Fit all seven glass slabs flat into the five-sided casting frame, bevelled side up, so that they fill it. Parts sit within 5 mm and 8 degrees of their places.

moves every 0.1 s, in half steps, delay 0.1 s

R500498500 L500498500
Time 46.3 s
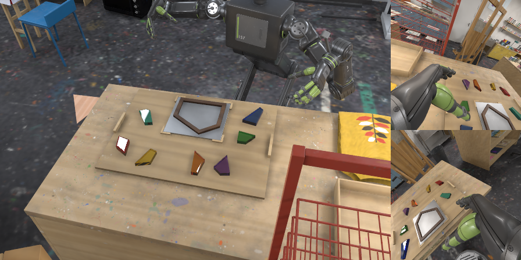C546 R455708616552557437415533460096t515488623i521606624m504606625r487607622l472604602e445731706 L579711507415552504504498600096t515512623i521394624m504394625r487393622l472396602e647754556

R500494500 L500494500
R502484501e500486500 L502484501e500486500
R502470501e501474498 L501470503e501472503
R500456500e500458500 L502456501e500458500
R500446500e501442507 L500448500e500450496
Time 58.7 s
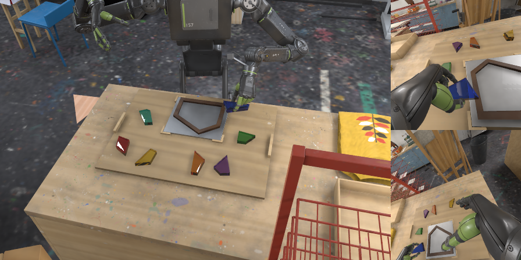C546 R418677552577557472447534422096t515488623i521606624m504606625r487607622l472604602e364700624 L529759540459591499497500600027t515482624i515426626m506455563r490458556l478458551e607740610

L467496508499538502500
L467496508499538502500
L467496508500538500500
L467496508500538500500
L467498508500536500500t503482497r500499500
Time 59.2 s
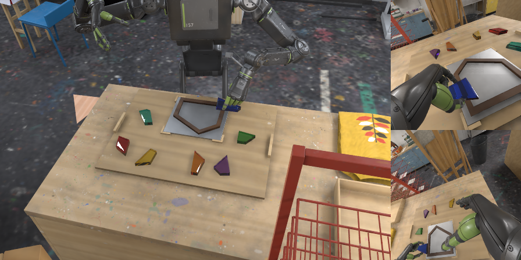C546 R418677552577557472447534422096t515488623i521606624m504606625r487607622l472604602e364700624 L519759542461591513532500595027t514482624i515426626m506455563r490458556l478458551e606737604

L467498508500536500500
L467496508500538500500
L467496508499538502500
L469496509499538502500
L467496508500538500500
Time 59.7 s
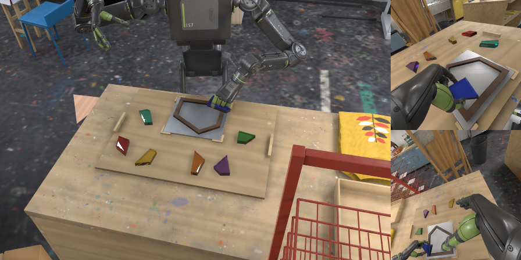C546 R418677552577557472447534422096t515488623i521606624m504606625r487607622l472604602e364700624 L510759545468591525563500578027t516482624i515425626m506455563r490457556l478458551e602737596

L467496508500538500500
L467498508500538500500
L466498510500536500500
L466496510500536500500
L466496510500538500500
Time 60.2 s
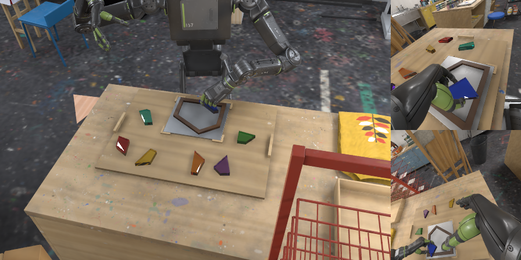C546 R418677552577557472447534422096t515488623i521606624m504606625r487607622l472604602e364700624 L501759547479591535586500552027t516482624i515425626m506455563r490457556l478458551e593737586

L465496507499538502500
L465498507499538502500
L466498510500538500500
L466496510500536500500t500483496
L466496510500536500500
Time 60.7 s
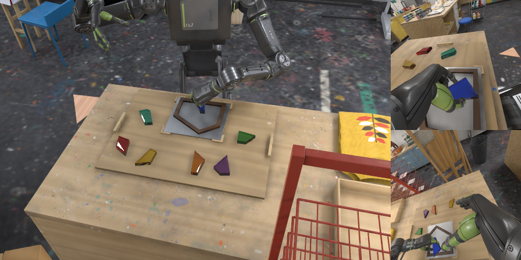C546 R418678552577557472447534422096t515488623i521606624m504606625r487607622l472604602e364700624 L492759550492591540598500518027t516482624i515425626m506455563r490457556l478458551e580736576

L466498510500538500500
L466498510500538500500
L465498512500538500500
L468502511500538500500
L468504511500536500500
